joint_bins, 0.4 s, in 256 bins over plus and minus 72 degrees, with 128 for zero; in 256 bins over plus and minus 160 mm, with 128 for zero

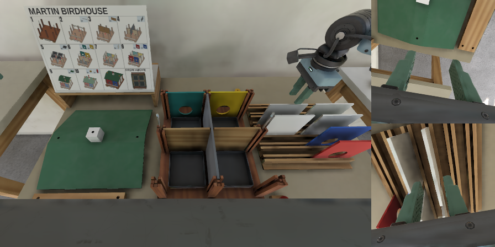R joints 130 54 -113 88 -81 79 -59, 546 -371 940, 0 0 -100, 100 2 0, 30. L joints 146 72 -100 107 -75 107 -52, 423 410 1104, -1 1 -100, -100 -2 1, 50. Torso joints 422. Base. Head 0 56. Camera 177 0 1318, 57 0 -82, 0 -100 0

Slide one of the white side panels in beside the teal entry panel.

122 126 123 127 126 118 128 70 128 128 128 128 128 128 128 116 128 128 128 128 128 128
